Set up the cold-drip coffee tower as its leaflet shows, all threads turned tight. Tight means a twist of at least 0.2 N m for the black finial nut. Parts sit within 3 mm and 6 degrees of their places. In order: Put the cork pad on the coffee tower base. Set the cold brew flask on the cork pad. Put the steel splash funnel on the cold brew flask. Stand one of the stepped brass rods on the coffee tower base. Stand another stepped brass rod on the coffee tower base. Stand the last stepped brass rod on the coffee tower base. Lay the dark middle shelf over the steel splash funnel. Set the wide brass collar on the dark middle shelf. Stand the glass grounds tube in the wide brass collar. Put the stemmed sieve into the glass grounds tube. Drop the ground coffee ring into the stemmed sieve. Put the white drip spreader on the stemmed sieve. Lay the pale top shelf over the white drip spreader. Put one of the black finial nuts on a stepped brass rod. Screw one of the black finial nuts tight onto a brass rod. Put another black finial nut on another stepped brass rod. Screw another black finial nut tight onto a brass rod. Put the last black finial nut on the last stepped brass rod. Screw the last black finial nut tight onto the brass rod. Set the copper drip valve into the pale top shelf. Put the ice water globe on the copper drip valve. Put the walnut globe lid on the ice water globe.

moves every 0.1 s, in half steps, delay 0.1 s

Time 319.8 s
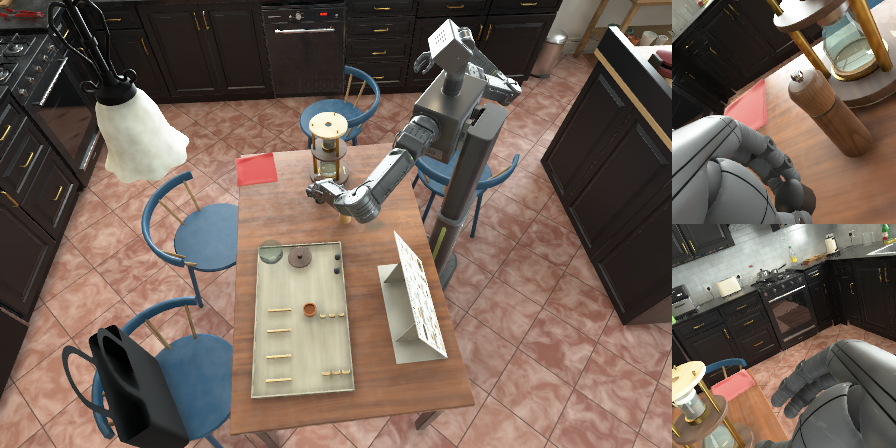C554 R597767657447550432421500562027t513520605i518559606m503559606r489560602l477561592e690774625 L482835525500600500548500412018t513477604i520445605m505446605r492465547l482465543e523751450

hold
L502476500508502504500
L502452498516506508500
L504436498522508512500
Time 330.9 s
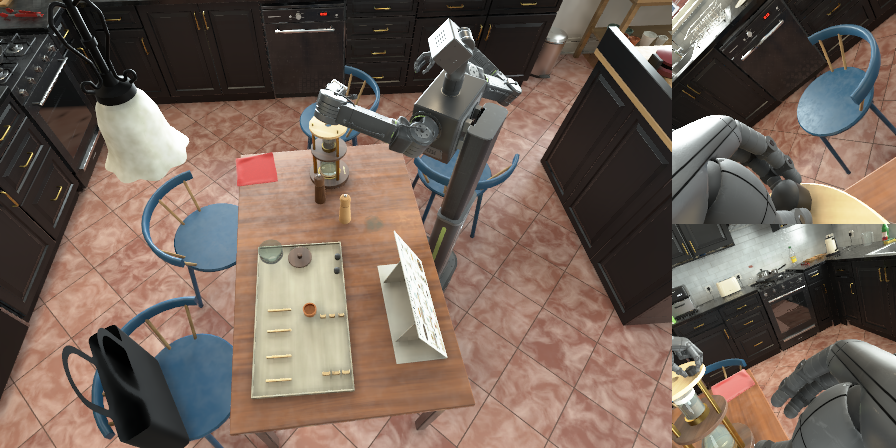C554 R598767657446550432421500562027t513520605i518559606m503559606r489560602l477561592e690774625 L500791615499600498514498401017t514476604i520447605m505445605r492466549l482467545e498715525

L496498496504610498500t498493498i499502499m500503499
L498498494502622498500t498493498
L502498496502632496500r499499499l500499499e510576562
L504498498502636496500t499490497i500504499m500506498e523546596
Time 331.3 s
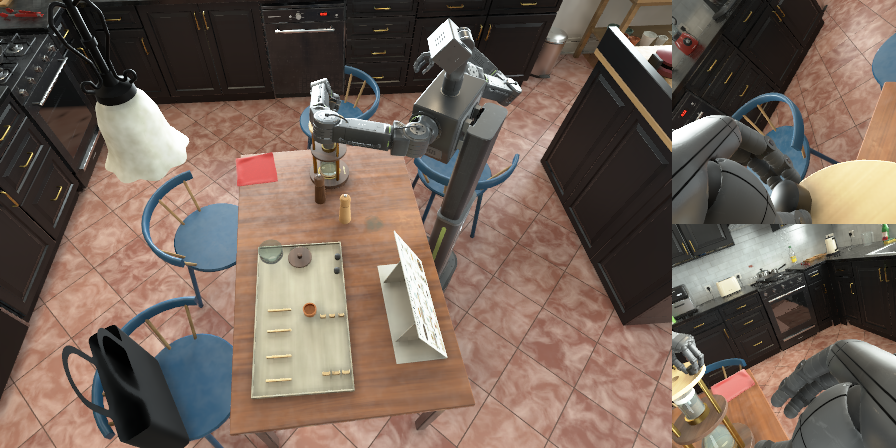C554 R597767657447550432421500562027t513520605i518559606m503559606r489560602l477561592e690774625 L499791615498600499449498414018t513476604i520446605m505444605r492465548l482466543e494734523

L504496500502606496500t499487496i499506499m500508498e525516592
L504496500502562496500t499485495i499507498m500508497r500499500
hold
Lt499486496i499506498
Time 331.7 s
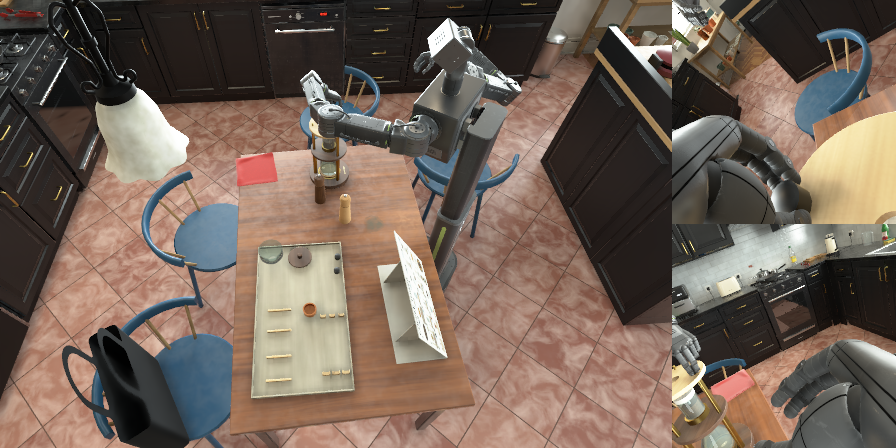C554 R597767658447550432421500562027t513520605i518559606m503559606r489560602l477561592e690774625 L500791616500600500411500454017t513476604i520447605m505445605r491465547l482465543e498739536

hold
hold
L502496498500484502500t499488497i500504499m500506498
L502496498500464502500t500495499i500502500m500503499
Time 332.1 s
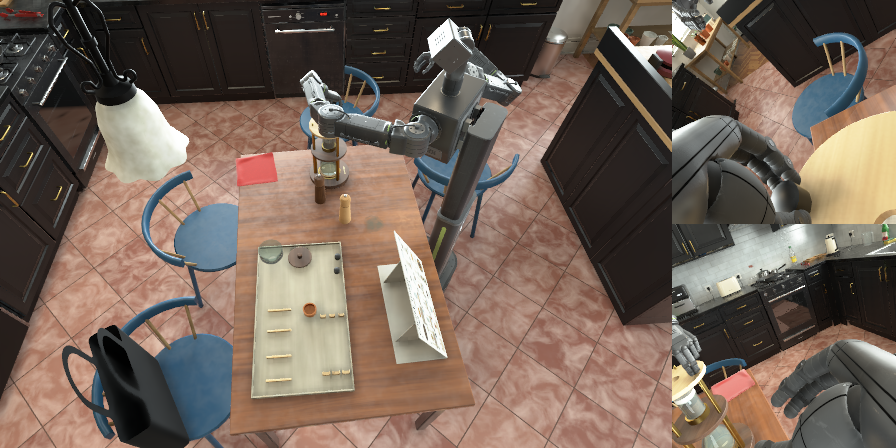C554 R597767657447550432421500562027t513520605i518559606m503559606r489560602l477561592e690774625 L500791615500600500411500455017t513476604i520447605m505445605r492464547l482465543e498739537

Re500500502 L500498496500428502500t501500500i500499500m500499500e482480440
L500498494500398500500t501501500
L500498494502380500500t501501500i500498500m500499500e488436424
L502498496502376500500t500502500i500497500m500498500
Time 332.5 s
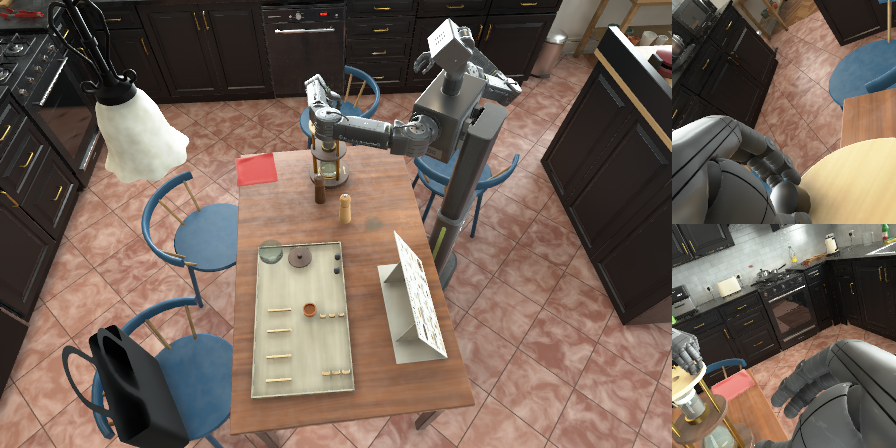C554 R597767657447550432421500562027t513520605i518559606m503559606r489560602l477561592e690774625 L500791615499600499439498421021t512478604i520446605m505443605r492464547l482465543e495736529

L504498498504386498500t501503500i500496500m500497500e516380488
L504496498504398498500
L504498496502406498500e532398530
L504498494500400498500t500501500i500499500r500501502l500501501e514466520
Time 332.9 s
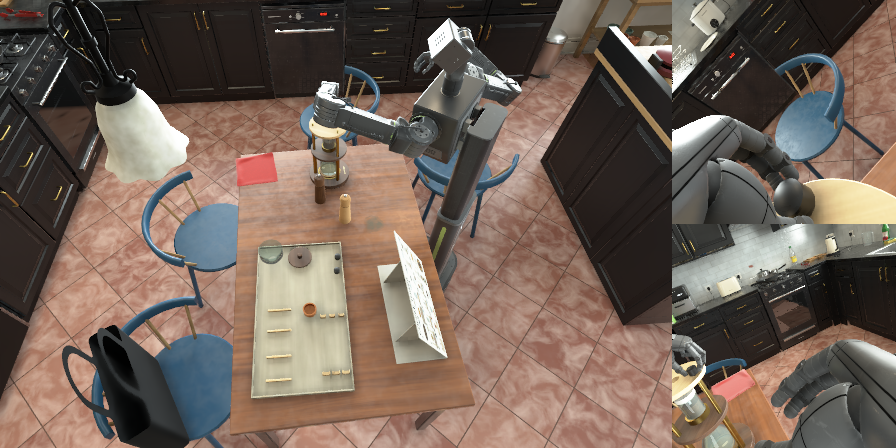C554 R597767657447550432421500562027t513520605i518559606m503559606r489560602l477561592e690774625 L500791616499600499502499400027t513481604i520442605m505440605r492464547l482465543e497718524

L500498496502388500500i500498500r500501503l500502505
L498496498504376502500t500501500l500501503
L496496500504368504500r500502503
L500496500500366504500r500501504l500500501e531500592
